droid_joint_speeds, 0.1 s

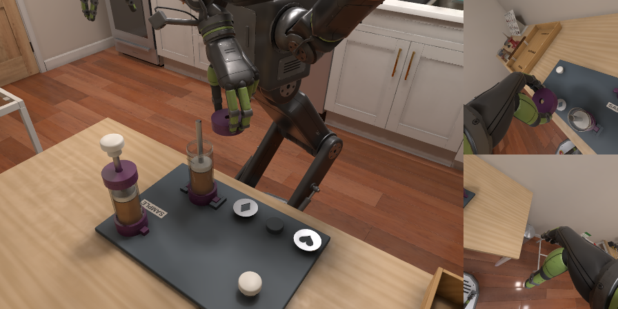R joints 122 60 -74 129 -85 101 -111, 356 -208 323, -1 0 -100, 100 0 -1, 96, tips 15 -12 123, 21 106 124, 4 106 125, -13 107 122, -28 104 102. L joints -26 135 44 125 103 -103 139, 357 305 248, 1 0 -100, -15 -99 0, 56, tips 15 -13 124, 23 -83 125, 6 -84 125, -10 -42 56, -22 -41 51. Torso joints 408. Base. Camera 711 787 615, -48 -63 -61, -80 60 0

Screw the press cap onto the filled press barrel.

[0.00, 0.00, 0.00, 0.00, 0.00, 0.00, 0.01, 0.00, 0.000, 0.000, 0.000, 0.000, 0.000, 0.000, 0.000, 0.000, 0.000, 0.000, 0.000, 0.000, 0.000, 0.000, 0.000, -0.11, 0.37, 0.08, -0.28, 0.37, -0.02, 0.36, 0.57, 0.000, 0.000, 0.000, 0.000, 0.000, 0.000, 0.000, 0.000, 0.000, 0.000, 0.000, 0.000, 0.000, 0.000, 0.000, 0.000, 0.000, 0.000, 0.00]
